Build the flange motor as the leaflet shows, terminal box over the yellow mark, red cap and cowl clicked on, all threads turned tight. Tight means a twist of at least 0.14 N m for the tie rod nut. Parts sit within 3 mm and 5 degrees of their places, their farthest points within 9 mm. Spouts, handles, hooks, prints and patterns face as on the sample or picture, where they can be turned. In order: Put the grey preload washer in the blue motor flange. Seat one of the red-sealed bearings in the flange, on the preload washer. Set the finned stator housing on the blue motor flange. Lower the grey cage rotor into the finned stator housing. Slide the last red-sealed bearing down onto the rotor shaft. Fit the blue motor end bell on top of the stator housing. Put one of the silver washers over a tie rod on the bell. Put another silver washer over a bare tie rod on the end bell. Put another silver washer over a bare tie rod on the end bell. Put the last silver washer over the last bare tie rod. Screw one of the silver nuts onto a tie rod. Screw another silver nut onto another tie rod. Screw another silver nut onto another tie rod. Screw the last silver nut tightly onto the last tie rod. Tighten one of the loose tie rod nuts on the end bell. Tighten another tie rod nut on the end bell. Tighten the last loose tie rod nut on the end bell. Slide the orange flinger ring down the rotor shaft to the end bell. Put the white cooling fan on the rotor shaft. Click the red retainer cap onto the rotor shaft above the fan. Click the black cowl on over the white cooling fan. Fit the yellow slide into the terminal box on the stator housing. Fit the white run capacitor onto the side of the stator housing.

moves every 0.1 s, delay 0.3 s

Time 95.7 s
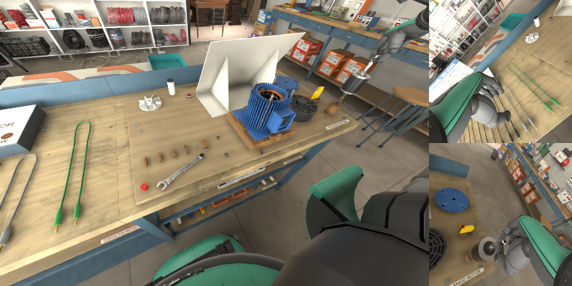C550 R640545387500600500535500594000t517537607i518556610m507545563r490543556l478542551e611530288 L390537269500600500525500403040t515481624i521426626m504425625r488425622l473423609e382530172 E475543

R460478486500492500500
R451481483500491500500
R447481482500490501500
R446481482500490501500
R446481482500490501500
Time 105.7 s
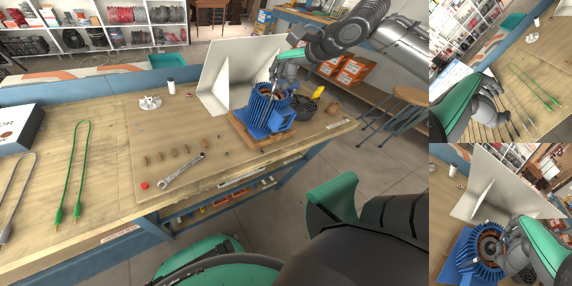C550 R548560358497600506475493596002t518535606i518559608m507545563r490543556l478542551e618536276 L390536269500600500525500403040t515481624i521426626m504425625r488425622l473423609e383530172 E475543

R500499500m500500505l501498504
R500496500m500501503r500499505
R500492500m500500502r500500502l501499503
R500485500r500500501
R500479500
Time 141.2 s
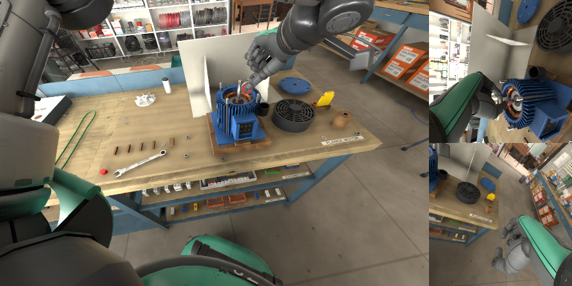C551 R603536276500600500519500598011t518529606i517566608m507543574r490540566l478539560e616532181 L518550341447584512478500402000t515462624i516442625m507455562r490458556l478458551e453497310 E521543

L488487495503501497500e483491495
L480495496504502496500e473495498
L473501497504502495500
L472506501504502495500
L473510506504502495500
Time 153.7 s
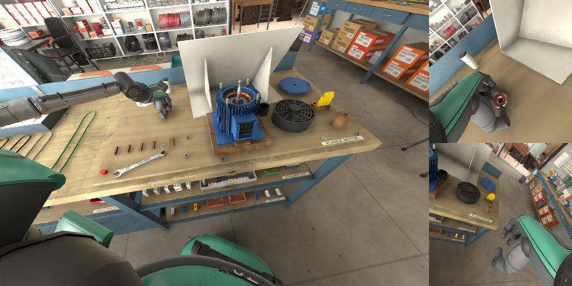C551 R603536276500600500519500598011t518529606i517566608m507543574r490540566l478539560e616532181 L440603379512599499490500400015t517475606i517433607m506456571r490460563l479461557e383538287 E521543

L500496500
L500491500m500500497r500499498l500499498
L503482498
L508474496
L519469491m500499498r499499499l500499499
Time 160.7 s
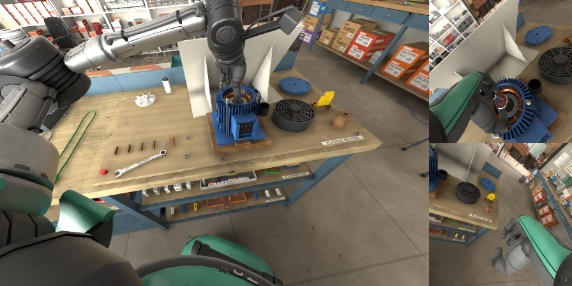C551 R603536276500600500519500598011t518529606i517566608m507543574r490540566l478539560e616532181 L512560346511599499490500400024t516481606i516426608m506456574r490460566l479461559e419529316 E521543

hold
L500499500t500498500i500503500
Lt501492500i501508500
Lt501489500i501510500
Lt501491500i501505500
Lt500497500i500501500
Lt500502499i501503499m500500499r500500499l500500499
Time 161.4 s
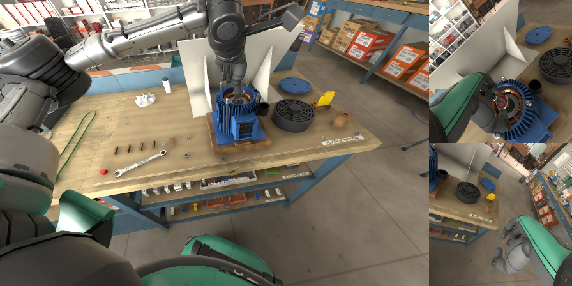C551 R603536276500600500519500598011t518529606i517566608m507543574r490540566l478539560e616532181 L512559346510599499490500400020t517478607i517430608m506456574r490460566l479461560e420528316 E521543

Lt500505500i500502500m500500501r499500500l501500500
Lt500498500i500502500m500500501
Lt500498499i500502499
Lt500492497i501507497m500500497r500499498l500499498
Lt500498500i500500501m499500500r501500500l500499500
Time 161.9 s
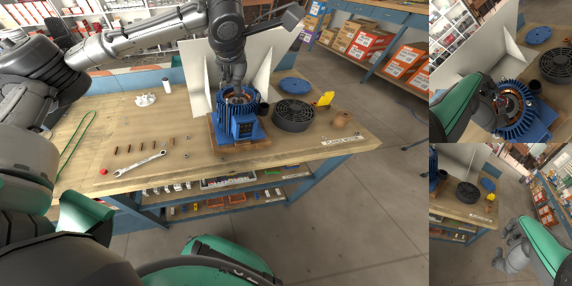C551 R603536276500600500519500598011t518529606i517566608m507543574r490540566l478539560e616532181 L512559346510599499490500400011t517473606i518437607m506456574r490460565l479461559e420528316 E521543

L500502500t500497499i500503499m500500499r501500500l500500499
L500506500t500502502i499497502m500500502r500500501l500501501
L499508500m500500501
L499510499i499497502l500500501e498500499
L499514500i499496502
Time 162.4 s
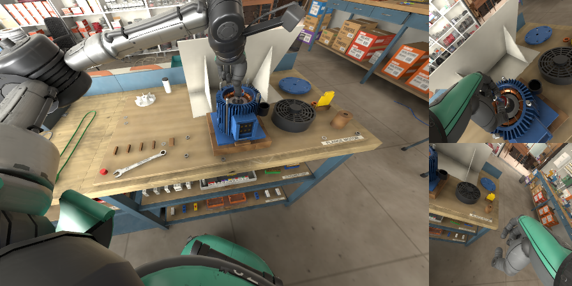C551 R603536276500600500519500598011t518529606i517566608m507543574r490540566l478539560e616532181 L512560346510599499490500400004t517467605i518440607m506456573r490460565l479460559e420528316 E521543

L499517500
L500521500t500503503i499496503
L500524501t500504504i499495504
L500526501t500503504i499496504
L499524501t500500502i499499502m500500499l501500499
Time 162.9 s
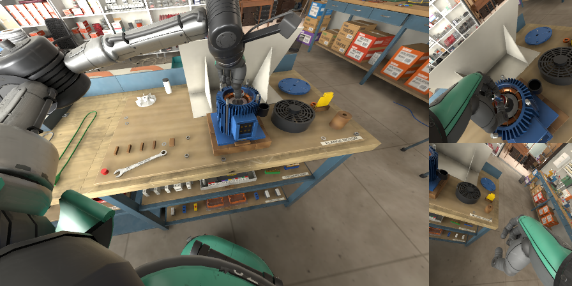C550 R603536276500600501519500598011t518529606i517566608m507543574r490540566l478539560e616532182 L512561347512599500490501400004t517467604i518439605m506456574r490460566l478461560e419529317 E521543

L499521500t501496501i500502501m500500497r500500497l501500497
Lt501494500i501505500
L500517501m500500497r500500497l501500497
Lm500500497r500500497l501500497
L500516501t501498502i500502502m500500497
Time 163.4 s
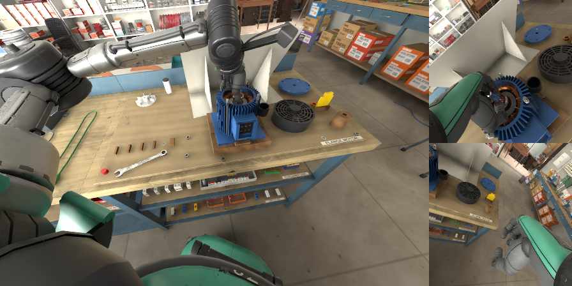C550 R603536276500600501519500598011t518529606i517566608m507543574r490540566l478539560e616532182 L512565347512599500490502400002t517465602i519440604m506456573r490460565l479461558e419530317 E521543

L500512501t500499502i499501502m500500497r500500497l500500498
L500505501t500501503m500500497r500499497l500500498
L500492502t500502503i499500503m500500497l500499498
L500477501i499499502l500499500
L500464500t500501501i500499501m500500501r500499501
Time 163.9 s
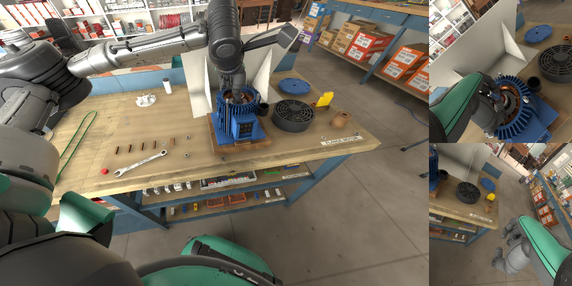C551 R603536276500600500519500598011t518529606i517566608m507543574r490540566l478539560e616532182 L512565347511599500490501400001t517464603i519440604m506456568r490460560l479461554e419530317 E521543

L500462499t500503501i500498501m500501508r500501508l500501507e506483500
L500472499e503484499
L500483500m500500506e504492500
L500493501e501497500
L500498501
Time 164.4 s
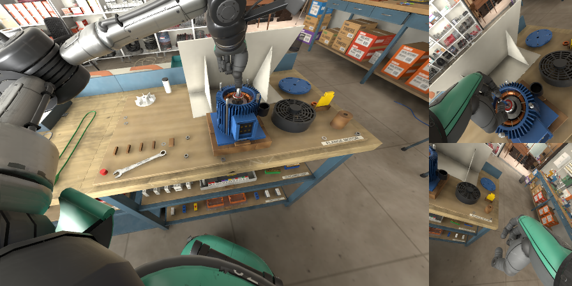C551 R603536276500600500519500598011t518529606i517566608m507543574r490540566l478539560e616532181 L512552346510599499490500400004t517467606i518439607m506457568r490459561l479460555e421525316 E521543

hold
hold
L495499498500501500500
L489498498500502501500
L479497496501504501500
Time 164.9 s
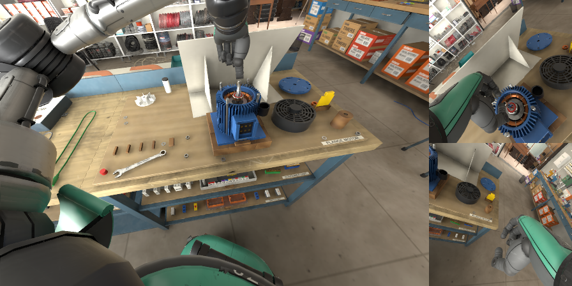C551 R603536276500600500519500598011t518529606i517566608m507543574r490540566l478539560e616532181 L512548346510599499490500400006t517469606i518438608m506457574r490460566l479461560e421523316 E521543

L470495494501506501500
L459492492500508502500
L452491490500510503500
L449490489501511502500
L449490489500511502500
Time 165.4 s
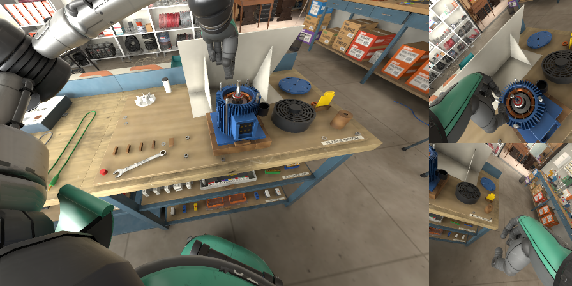C551 R603536276500600500519500598011t518529606i517566608m507543574r490540566l478539560e616532181 L504546345509600499485501401006t517469606i518438608m506457574r490460566l479461560e413524313 E521543

L448490490500511503500
L448490490500510503500
L449490490500510502500
L451490490500510502500
L457491491501509502500
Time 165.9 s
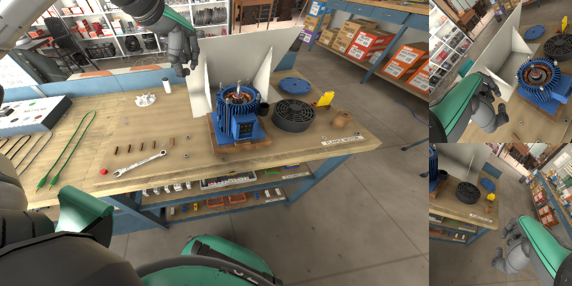C551 R603536276500600500519500598011t518529606i517566608m507543574r490540566l478539560e616532181 L477541339505600499466501406006t517469606i518438608m506457574r490460566l479461560e390527296 E521543

L465493493501508502500
L476495495500505502500
L485497497499503501500
L493499499
hold
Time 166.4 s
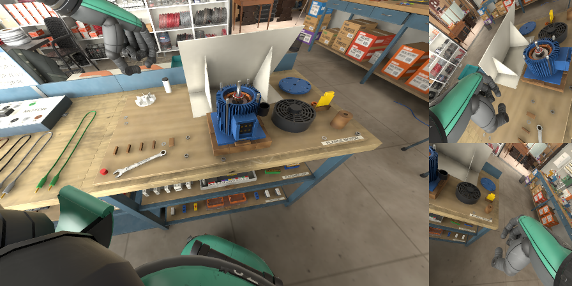C551 R603536276500600500519500598011t518529606i517566608m507543574r490540566l478539560e616532181 L453537335501600501451501413006t517469606i518438608m506457574r490460566l479461560e377530275 E521543

L500500500500500501500
hold
hold
B501499501
B504491506
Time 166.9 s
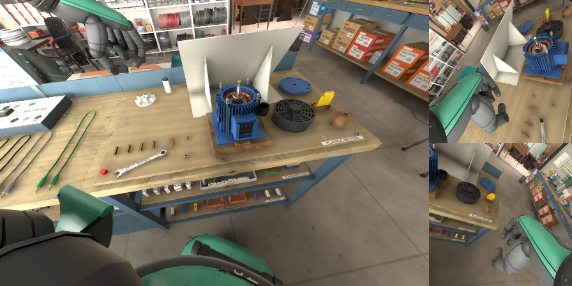C551 R603536276500600500519500598011t518529606i517566608m507543574r490540566l478539560e616532181 L449536334500600500449500414006t517469606i518438608m506457574r490460566l479461560e376531272 E521543

B509477516
B515463526
B519456531
B519457529
B515467523
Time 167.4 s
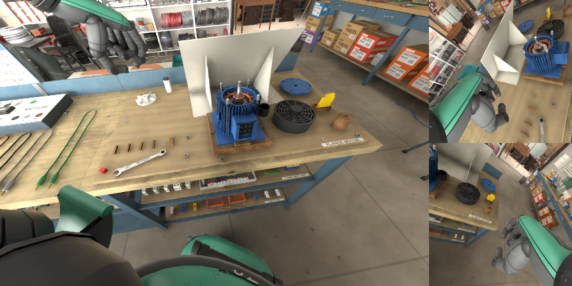C551 R603535276501600500519500598011t518529606i517566608m507543574r490540566l478539560e621532182 L449537334500600500449500414006t517469606i518438608m506457574r490460566l479461560e380531271 E521543

B508483513
B503492507
B502489508
B506476516
B510463523
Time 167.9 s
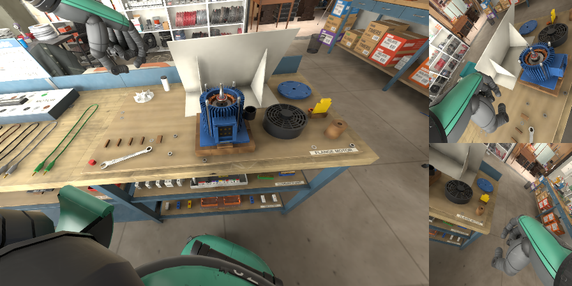C551 R603537276499600500519500598011t518529606i517566608m507543574r490540566l478539560e614532181 L449536334499600500449499414006t517469606i518438608m506457574r490460566l479461560e373531272 E521543

B514452530
B516445535
B518440539
B519437541
B520436542
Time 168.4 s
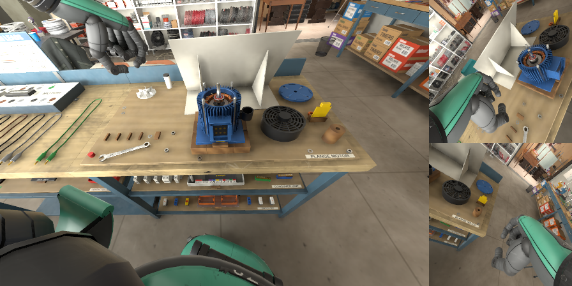C551 R603536276500600500519500598011t518529606i517566608m507543574r490540566l478539560e616532181 L449536334500600500449500414006t517469606i518438608m506457574r490460566l479461560e376531272 E521543

B519438541
B518442538
B515448534
B513456529
B510466522
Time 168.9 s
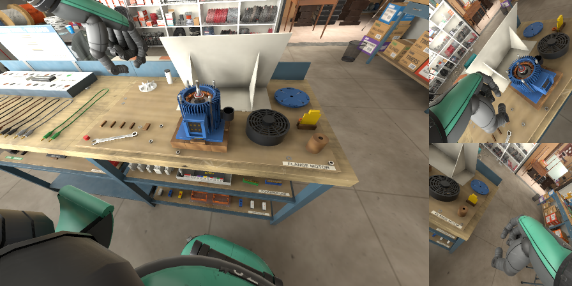C551 R603536276500600500519500598011t518529606i517566608m507543574r490540566l478539560e616532181 L449536334500600500449500414006t517469606i518438608m506457574r490460566l479461560e375531272 E521543

B506477515
B503489507
B505492506
B513484511
B522471520
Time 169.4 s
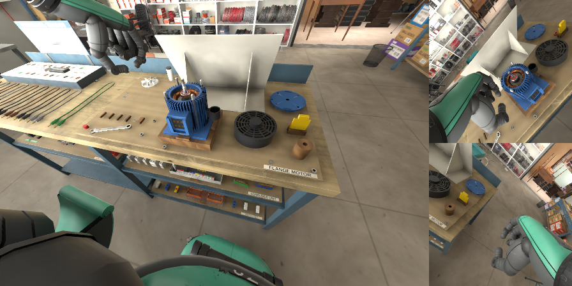C551 R603537276499600500519500598011t518529606i517566608m507543574r490540566l478539560e615532181 L449536334499600500449500414006t517469606i518438608m506457574r490460566l479461560e375531272 E521543

B530461525
B532458527
B530462525
B522472519
B511486510
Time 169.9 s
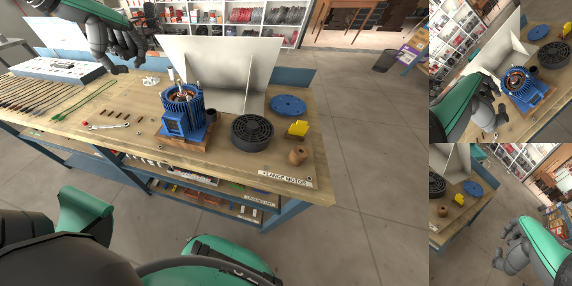C551 R603536276500600500519500598011t518529606i517566608m507543574r490540566l478539560e618532181 L449536334500600500449500414006t517469606i518438608m506457574r490460566l479461560e377531272 E521543

hold
hold
hold
hold
hold
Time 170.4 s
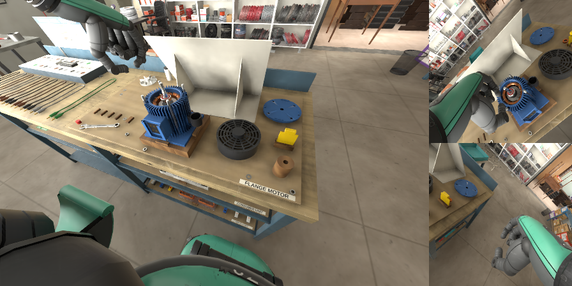C551 R603536276500600500519500598011t518529606i517566608m507543574r490540566l478539560e616532181 L449536334499600500449500414006t517469606i518438608m506457574r490460566l479461560e376531272 E521543

hold
hold
hold
hold
hold
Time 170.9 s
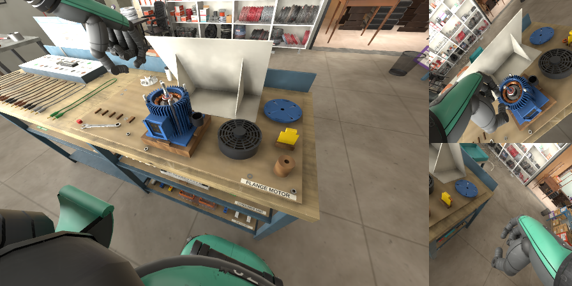C551 R603536276500600500519500598011t518529606i517566608m507543574r490540566l478539560e616532181 L449536334499600500449500414006t517469606i518438608m506457574r490460566l479461560e375531272 E521543

R500503505t500496500i500503499 L505501500t500504500i499496500
R498506511500499501500t499491500i499508499 L511503499t499509500i498490500
R495510520500499502500i499507500 L520507499t499511501i498489500
R494515529500499503500 L529510499
R493521539501498504500 L539513499t500503500
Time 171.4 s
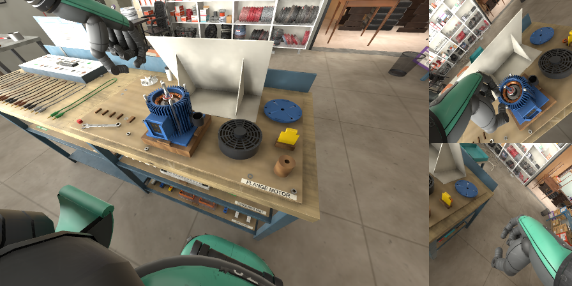C551 R603537276500600500519500598012t518528606i517567608m507543574r490540566l478539560e616532181 L450536334500600500449500414008t517470606i518437608m506457574r490460566l479461560e376531273 E521543

R491525545501497505500 L546516498
R491526548501498505500 L550517497
R490526549501498504500 L551517497
R490526549502498504500 L550516498e531497538
R490526549502497505500 L550517498
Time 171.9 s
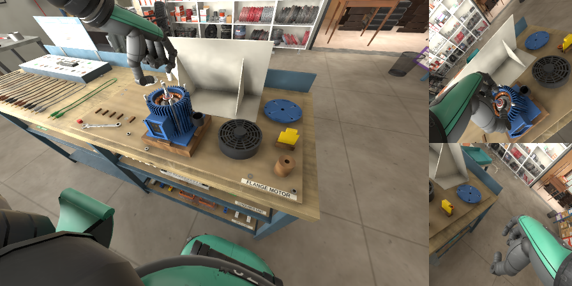C551 R599545293493600500515501599023t517520606i516574608m507543574r490540566l478539560e620530192 L466542333499600500449500414024t517480607i516426608m506457574r490460566l479461560e382529285 E521543

R490526548501498505500e499499541 L550517499
R490526549501498504500 L549519500
R491525549502498504500 L542519503
R490526549502497505500 L536519505
R490526549502498505500 L530518507500497498500
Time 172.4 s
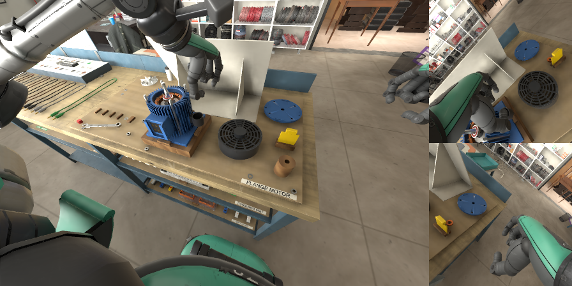C551 R593560318485599500511502599023t517520606i516574608m507543574r490540566l478539560e621529213 L493551332499600500449499414024t517480607i516426608m506457574r490460566l479461560e399529305 E521543

R490526549502498504500 L527518508499493495500
R490526549501498504500 L528523512499489493500
R490526549501498504500e477510544 L532528516498487491500e524511509
R491526548502498504500 L533532520498486491500
R492524546502498504500 L532534523498486491500
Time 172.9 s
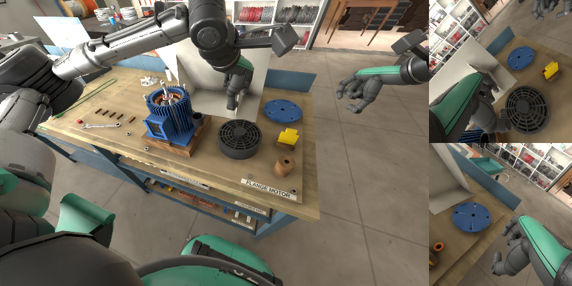C551 R588574344476597500506501600023t517520606i516574608m507543574r490540566l478539560e616534236 L512561335502600499453500412024t517480607i516426608m506457574r490460566l479461560e415532315 E521543

R493524537501498504500 L530536524498486491500
R494523526501499503500 L529534524498486490500
R497518514 L526530523498485490500
R500512505 L522525522498486491500
R501506500 L517518518499489493500e516510501
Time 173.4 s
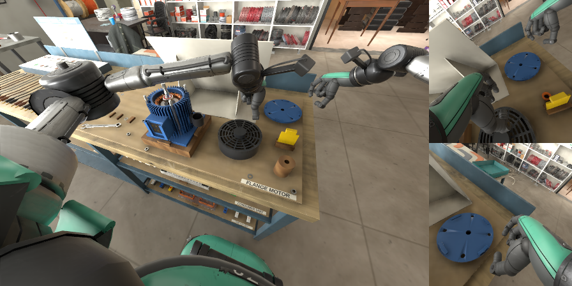C551 R582587367468595499502501600023t517520606i516574608m507543574r490540566l478539560e601541259 L530578345517598497475501403024t517480607i516426608m506457574r490460566l479461560e429540319 E521543

L512512516500492495500e512505501
R500500500 L509508520500495497500e511503500
L507506524
L503499527
L499493527
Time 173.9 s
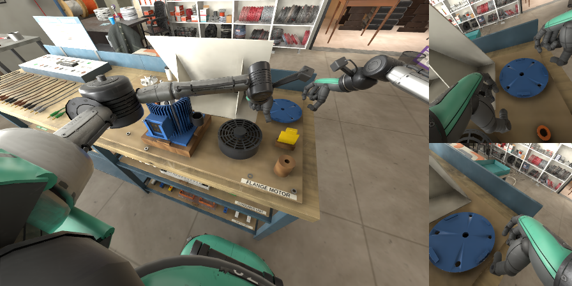C551 R582593371467594500502500600023t517520606i516574608m507543574r490540566l478539560e597544262 L541590356531595499497500400024t517480607i516426608m506457574r490460566l479461560e439547320 E521543

L497494524
L497501517
L498507508
L499509503
L500506500
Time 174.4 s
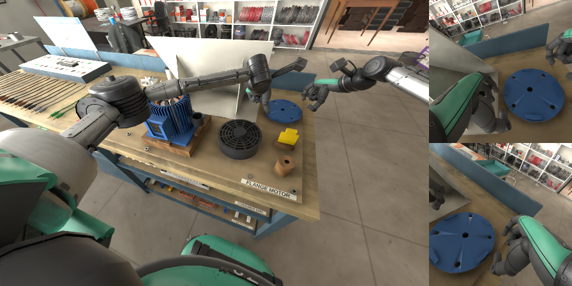C551 R582593371467595500502500600023t517520606i516574608m507543574r490540566l478539560e597544262 L542590369532595499498500400024t517480607i516426608m506457574r490460566l479461560e444547320 E521543

hold
L500500499
hold
hold
R500503499 L500503500
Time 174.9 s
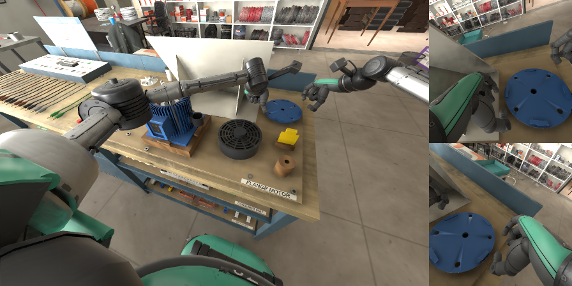C551 R582593371467595500502500600023t517520606i516574608m507543574r490540566l478539560e597544262 L542593372532595499498500400024t517480607i516426608m506457574r490460566l479461560e444548320 E521543

R499508498 L500507499
R498513497 L500513499
R497517497 L500516499e500504499
R497515498 L501514499
R498511499 L500513498
R499506500
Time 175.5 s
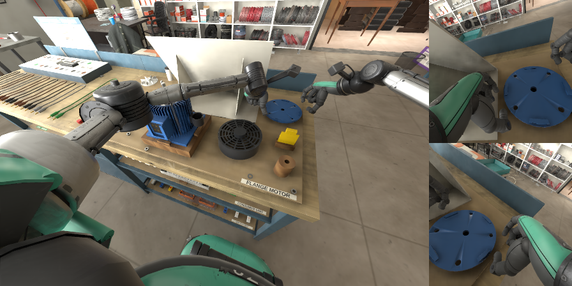C551 R581597370467595500502500600023t517520606i516574608m507543574r490540566l478539560e597546261 L542597372532595499498500400024t517480607i516426608m506457574r490460566l479461560e444550319 E521543

R500498500 L500500500500500500500
hold
R500496501
hold
hold
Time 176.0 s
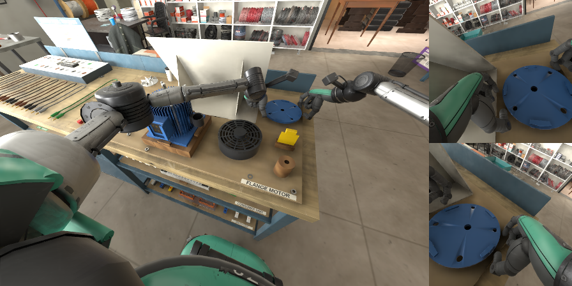C551 R581601370467594500502500600023t517520606i516574608m507543574r490540566l478539560e597548261 L542598373533594501499501400024t517480607i516426608m506457574r490460566l479461560e445550319 E521543

L500500500500500500500
Le500495501
hold
Le500491502
hold
hold
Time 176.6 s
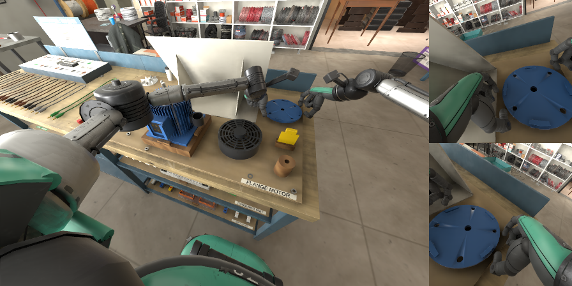C551 R581600370467595500502500600023t517520606i516574608m507543574r490540566l478539560e597547261 L542597372533594501499501400024t517480607i516426608m506457574r490460566l479461560e444549319 E521543

hold
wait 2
Le501488502
Le502478503
Le503473503
Le504473502
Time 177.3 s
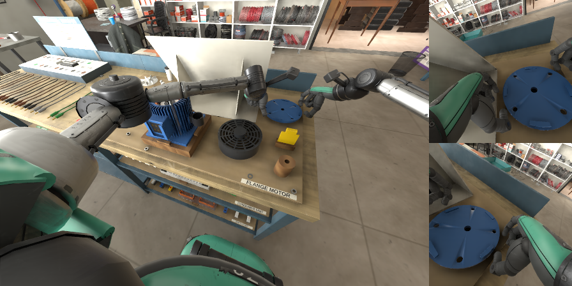C551 R581600370467595500502500600023t517520606i516574608m507543574r490540566l478539560e597547261 L542597372533594501499501400024t517480607i516426608m506457574r490460566l479461560e444547320 E521543

Le505474501
Le508475500
Le506480499
hold
hold
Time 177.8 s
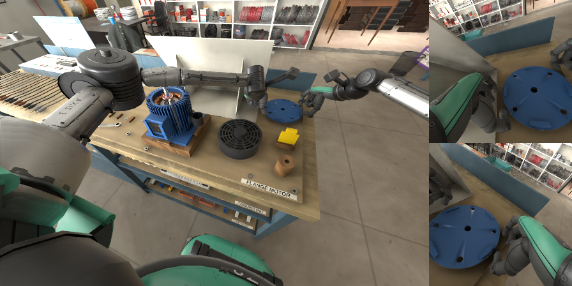C551 R580600370467595500502500600023t517520606i516574608m507543574r490540566l478539560e597547261 L542597372533594501499501400024t517480607i516426608m506457574r490460566l479461560e446534321 E521543

hold
R499502500 L499504499
R499504500 L499507497499500501500
L500508496
L500507497
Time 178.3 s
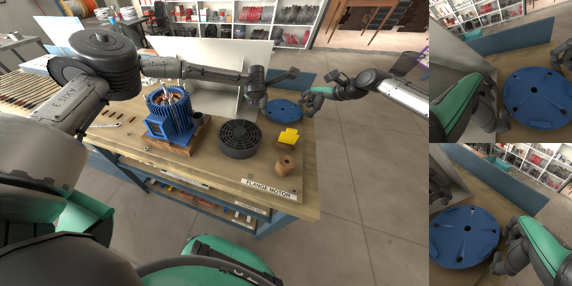C551 R581600370467595500502500600023t517520606i516574608m507543574r490540566l478539560e597547261 L542597372533594501499501400024t517480607i516426608m506457574r490460566l479461560e447529321 E521543

L500505498
hold
hold
hold
R498500500 L502499500
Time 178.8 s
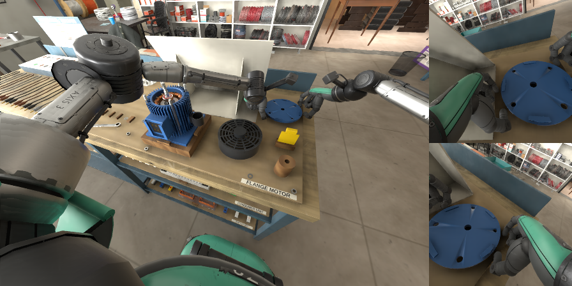C551 R580601370467595500502500600023t517520606i516574608m507543574r490540566l478539560e597548261 L542601371533595500499500400024t517480607i516426608m506457574r490460566l479461560e448531321 E521543

R496500500 L505499500
R494500500 L506499499
R494499500 L507500499
R493499500 L507500499
R492500500 L507499499
R492499500 L506498499t504501500
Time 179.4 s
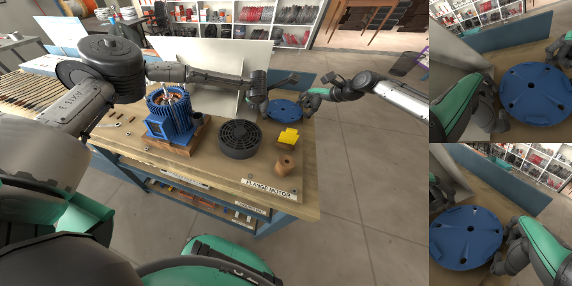C551 R579601370468595501502500600023t516520606i516574608m507543574r490540566l478539560e597548261 L544600371532595500499500400023t514480606i516426608m506457574r490460566l479461560e450531321 E521543

R492497500 L505496499t505501500
R492491500t503499501 L505491499t506501500i500501499
R493487499 L505485499t507500500
R493486499t504499501i500498499 L505484498t508500501
R492489499 L504487498t509500501e502491499
